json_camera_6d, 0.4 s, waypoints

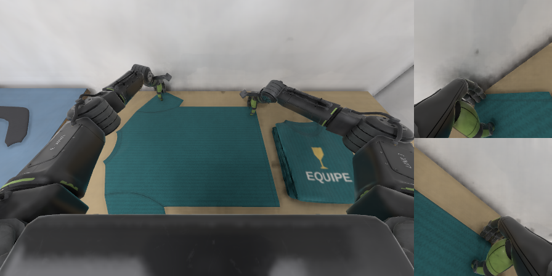R 231 -155 731, 1 53 84, 0 -84 53, 50, tips 15 15 125, 21 79 125, 4 80 125, -12 80 122, -28 82 110. L -256 -250 794, 0 54 84, 0 84 -54, 50, tips 15 -14 124, 21 -79 125, 3 -79 125, -12 -80 122, -27 -82 109. Base. Head 0 57. Camera 551, 0 -54 -84
{"right": {"position": [0.231, -0.155, 0.731], "rotation": [-1.000, 0.001, 0.008, 0.003, -0.845, 0.535], "gripper": 0.050, "thumb": [0.015, 0.015, 0.125], "index": [0.021, 0.079, 0.125], "middle": [0.004, 0.080, 0.125], "ring": [-0.012, 0.080, 0.122], "little": [-0.028, 0.082, 0.110]}, "left": {"position": [-0.256, -0.250, 0.794], "rotation": [1.000, 0.005, 0.003, -0.003, 0.845, -0.535], "gripper": 0.050, "thumb": [0.015, -0.014, 0.124], "index": [0.021, -0.079, 0.125], "middle": [0.003, -0.079, 0.125], "ring": [-0.012, -0.080, 0.122], "little": [-0.027, -0.082, 0.109]}, "base": [0.000, 0.000, 0.000], "head": [0.001, 1.001]}

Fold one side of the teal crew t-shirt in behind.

{"right": {"position": [0.231, -0.155, 0.732], "rotation": [-1.000, 0.001, 0.009, 0.004, -0.845, 0.535], "gripper": 0.050, "thumb": [0.015, 0.014, 0.125], "index": [0.021, 0.080, 0.125], "middle": [0.004, 0.079, 0.125], "ring": [-0.012, 0.081, 0.122], "little": [-0.028, 0.084, 0.110]}, "left": {"position": [-0.256, -0.245, 0.798], "rotation": [1.000, 0.007, 0.003, -0.004, 0.841, -0.541], "gripper": 0.051, "thumb": [0.015, -0.014, 0.124], "index": [0.022, -0.080, 0.125], "middle": [0.004, -0.080, 0.125], "ring": [-0.012, -0.080, 0.122], "little": [-0.027, -0.083, 0.109]}, "base": [0.000, 0.000, 0.000], "head": [-0.001, 1.001]}
